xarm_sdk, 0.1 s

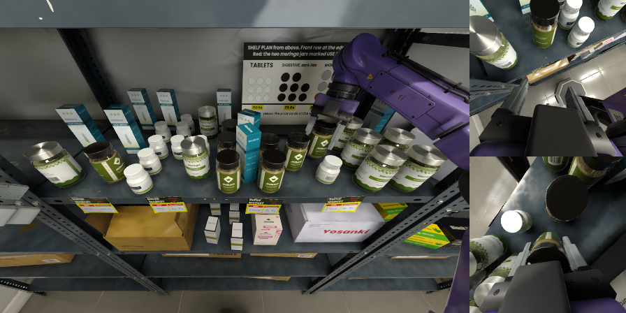R 520 -248 1291, -20 17 -97, 64 77 0, 59. L 302 397 1300, 44 -30 -85, -57 -82 0, 76. Base. Head 0 40. Camera 135 0 1551, 77 0 -64, 0 -100 0
right.set_servo_cartesian([520.0, -248.1, 1291.1, 180.0, -15.1, 140.2])
right.set_gripper_position(536)
left.set_servo_cartesian([302.0, 397.0, 1300.2, -179.9, -32.3, -34.8])
left.set_gripper_position(689)
base.move(0.0, 0.0, 0.0)
head.move(0.0, 40.0)

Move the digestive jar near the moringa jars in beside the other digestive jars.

right.set_servo_cartesian([523.1, -244.0, 1291.0, 179.9, -15.2, 140.1])
right.set_gripper_position(482)
left.set_servo_cartesian([301.8, 396.9, 1300.2, -179.9, -32.3, -34.8])
base.move(0.1, 0.0, 0.0)
